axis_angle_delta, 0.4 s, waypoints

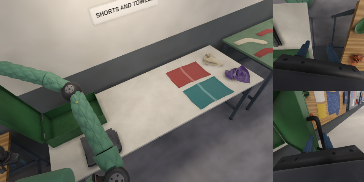R 864 308 675, 0 71 -71, 1 71 71, 31. L 514 332 280, 0 0 -100, 26 96 0, 58. Base. Camera -198 -326 1317, 63 -22 -75, -45 -89 -11

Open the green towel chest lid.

right position: 0.0 0.2 -0.3; rotation: -0.06 0.10 0.99 0.5; gripper: 3.0
left position: 0.0 -0.1 0.0
base: 0.0 0.0 0.0
